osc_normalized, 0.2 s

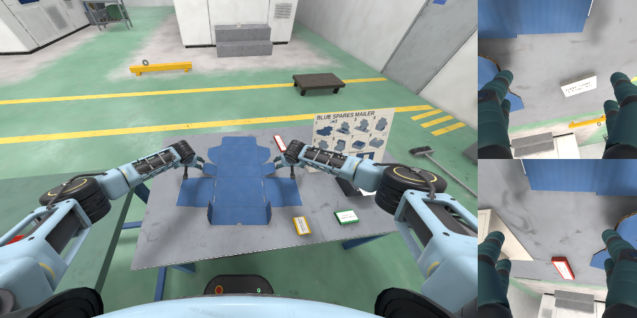R 625 -249 77, 43 -19 -88, 8 98 -17, 107, tips 19 -66 131, 19 58 134, -19 66 131, -19 -66 131. L 623 249 75, 43 19 -88, -8 98 17, 107, tips 19 66 131, 19 -58 134, -19 -66 131, -19 66 131. Base. Head 0 50. Camera 131 0 706, 64 0 -77, 0 -100 0

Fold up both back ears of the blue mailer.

[0.010, 0.237, 0.037, 0.096, -0.003, 0.049, -1.00, 0.000, 0.000, 0.000, 0.000, 0.018, -0.010, 0.000, 0.000, 0.000, 0.000, 0.000, 0.000, 0.010, -0.233, 0.033, -0.103, -0.004, -0.036, -1.00, 0.000, 0.000, 0.000, 0.000, -0.023, -0.013, 0.000, 0.000, 0.000, 0.000, 0.000, 0.000, 0.000, 0.000, 0.000, 0.000, 0.000]
